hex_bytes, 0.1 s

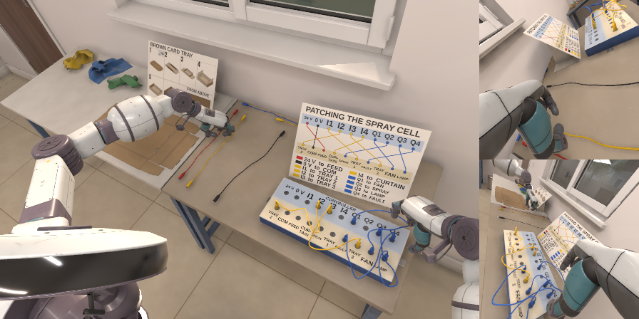R 325 856 387, -8 99 7, -20 -8 98, 50, tips 21 10 153, 21 106 154, 8 54 93. L -222 999 925, -1 99 13, -100 0 -2, 10, tips 24 -37 133, 26 -80 135, 8 -54 93. Base. Camera 1084, -11 78 62, 99 14 0

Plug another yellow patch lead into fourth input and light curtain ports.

8008008008008008009598008008008008008008008008007DF82183A800800800EAF800800800800800800800800800800800800
